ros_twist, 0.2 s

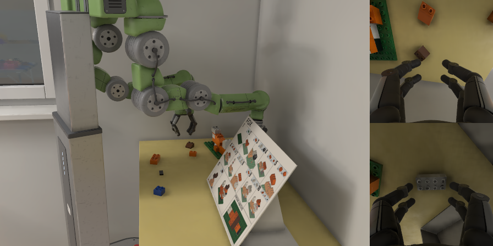R 527 -217 36, -13 -4 -99, 26 -97 0, 74, tips 18 -45 147, 18 45 147, -18 45 147, -18 -45 146. L 405 126 75, -1 0 -100, -97 24 1, 42, tips 19 29 146, 18 -29 147, -18 -29 147, -18 29 147. Base. Camera -366 -1213 654, 48 82 -33, 87 -50 1

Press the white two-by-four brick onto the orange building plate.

right_twist: {linear: {x: -0.002, y: 0.002, z: -0.040}, angular: {x: 0.00, y: 0.00, z: 0.00}}
right_gripper: {position: 0.066}
right_thumb: {thumb_x: 0.000, thumb_y: 0.027, thumb_z: 0.000}
right_index: {index_x: 0.000, index_y: -0.029, index_z: 0.000}
right_middle: {middle_x: 0.000, middle_y: -0.026, middle_z: 0.001}
right_ring: {ring_x: 0.000, ring_y: 0.029, ring_z: 0.001}
left_twist: {linear: {x: 0.000, y: 0.000, z: 0.000}, angular: {x: 0.00, y: 0.00, z: 0.00}}
left_gripper: {position: 0.042}
left_thumb: {thumb_x: 0.000, thumb_y: 0.000, thumb_z: 0.000}
left_index: {index_x: 0.000, index_y: 0.000, index_z: 0.000}
left_middle: {middle_x: 0.000, middle_y: 0.000, middle_z: 0.000}
left_ring: {ring_x: 0.000, ring_y: 0.000, ring_z: 0.000}
cmd_vel: {linear: {x: 0.000, y: 0.000}, angular: {z: 0.00}}
